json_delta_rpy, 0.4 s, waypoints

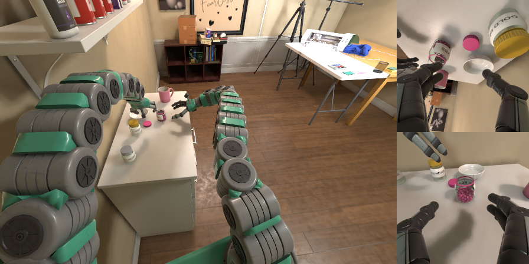R 862 -175 68, 25 89 -38, 96 -27 0, 92, tips 0 -55 146, 12 54 147, -12 54 147. L 845 -8 128, 56 -12 -82, 8 99 -8, 74, tips 0 46 146, 12 -45 146, -12 -45 146. Camera 28 -29 677, 68 -25 -68, -34 -94 0

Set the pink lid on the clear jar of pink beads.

{"right": {"position": {"x": 9.4, "y": 9.2, "z": -6.2}, "rotation": {"roll": 1.7, "pitch": -0.6, "yaw": 1.4}, "thumb": {"thumb_x": 0.0, "thumb_y": 0.1, "thumb_z": -0.4}, "index": {"index_x": 0.0, "index_y": 0.1, "index_z": -0.3}, "middle": {"middle_x": 0.0, "middle_y": 0.1, "middle_z": -0.3}}, "left": {"position": {"x": 5.5, "y": 17.3, "z": -11.3}, "rotation": {"roll": 2.4, "pitch": 10.2, "yaw": -4.0}, "thumb": {"thumb_x": 0.0, "thumb_y": 0.2, "thumb_z": 0.0}, "index": {"index_x": 0.0, "index_y": -0.2, "index_z": 0.0}, "middle": {"middle_x": 0.0, "middle_y": -0.2, "middle_z": 0.0}}}
